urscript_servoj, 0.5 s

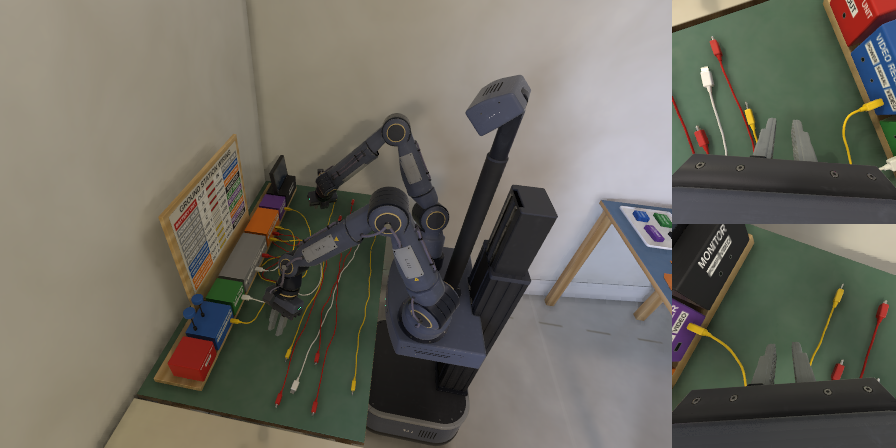R joints -15 31 -17 106 -61 47 105, 500 -320 69, 23 -48 -85, -88 -47 3, 20. L joints -32 35 -40 103 -33 40 86, 499 293 69, 19 38 -91, 90 -44 0, 20. Torso joints 397. Base. Camera 252 860 988, 11 -76 -65, -98 -18 4
servoj([-0.2578, 0.5389, -0.2896, 1.8442, -1.0697, 0.8218, 1.8398]) # right
rq_move(209) # right
servoj([-0.5664, 0.6155, -0.6919, 1.8035, -0.5694, 0.6962, 1.5079]) # left
rq_move(209) # left
set_torso([0.397])
set_base([0.000, 0.000, 0.0000])

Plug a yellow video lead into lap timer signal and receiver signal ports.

servoj([-0.1142, 0.5176, -0.4115, 1.8180, -1.0593, 0.8073, 1.9342]) # right
servoj([-0.5793, 0.6329, -0.7904, 1.8377, -0.5031, 0.7504, 1.7141]) # left
set_torso([0.398])
